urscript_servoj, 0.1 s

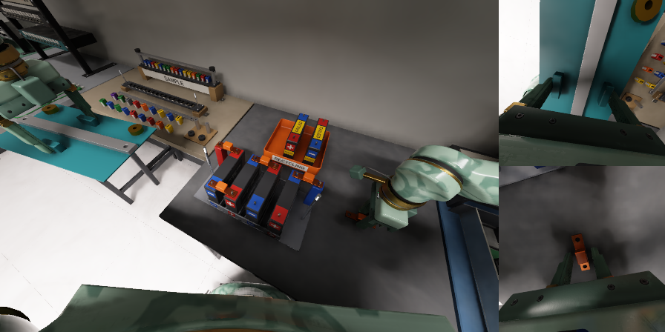R joints 103 72 -111 137 -131 91 -27, 343 -286 18, 0 0 -100, 92 -40 0, 35. L joints 108 78 -78 109 151 -138 -19, 421 419 208, 0 0 -100, 97 -24 0, 99. Torso joints 276. Base. Head 4 53. Camera 166 5 452, 60 4 -80, 7 -100 0
servoj([1.7906, 1.2604, -1.9422, 2.3935, -2.2826, 1.5958, -0.4758]) # right
rq_move(174) # right
servoj([1.8894, 1.3590, -1.3670, 1.9006, 2.6276, -2.4081, -0.3342]) # left
rq_move(25) # left
set_torso([0.276])
set_base([0.000, 0.000, 0.0000])
set_head([0.0681, 0.9252])

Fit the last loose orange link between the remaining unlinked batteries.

servoj([1.7802, 1.2574, -1.9443, 2.3905, -2.2908, 1.5855, -0.4685]) # right
servoj([1.8934, 1.3589, -1.3665, 1.9011, 2.6319, -2.4117, -0.3306]) # left
rq_move(48) # left
set_base([0.000, 0.000, 0.0004])
